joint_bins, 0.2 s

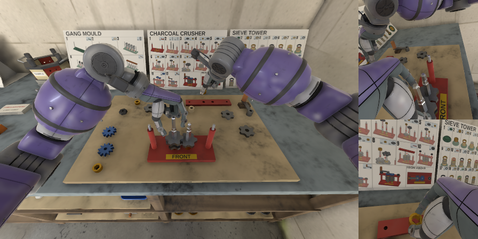R joints 107 33 -70 93 42 -83 92, 659 -107 111, 18 28 -94, 86 -51 1, 11, tips 15 28 124, 15 65 125, 7 44 66, -10 42 59. L joints 83 30 -37 114 83 -90 13, 433 16 128, -30 -17 -94, -51 86 1, 31, tips 15 -15 124, 15 -78 125, 7 -45 63, -10 -43 57. Torso joints 365. Base. Head 0 45. Camera 187 0 407, 71 0 -71, 0 -100 0

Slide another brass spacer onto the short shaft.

128 144 131 156 147 139 105 0 129 130 127 129 126 127 128 128 127 128 128 127 149 124 134 127 136 117 149 60 128 123 128 128 132 128 128 129 134 128 130 134 128 128 128 128 128 128
